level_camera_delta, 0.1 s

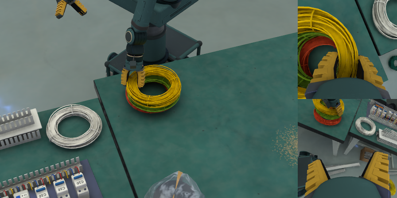R -334 1225 1657, 30 66 -69, -68 -35 -64, 87. L -76 1355 1378, -9 89 -44, -98 1 21, 40. Camera 1443, -1 72 69, 100 1 0

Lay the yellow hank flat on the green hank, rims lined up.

R500500501 L501500501500500500540
